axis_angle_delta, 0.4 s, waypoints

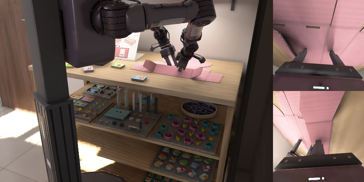R 610 -7 37, 27 53 -81, -77 -39 -51, 0. L 667 102 18, 20 -41 -89, 90 43 0, 79. Base. Camera -398 -963 506, 54 74 -40, 80 -59 0

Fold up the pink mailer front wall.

right position: -3.1 -3.3 1.8; rotation: -0.89 0.28 -0.35 11.7; gripper: 3.8
left position: 0.0 0.1 -0.9; rotation: 0.79 0.49 -0.37 0.6; gripper: 8.0
base: 0.0 0.0 0.0
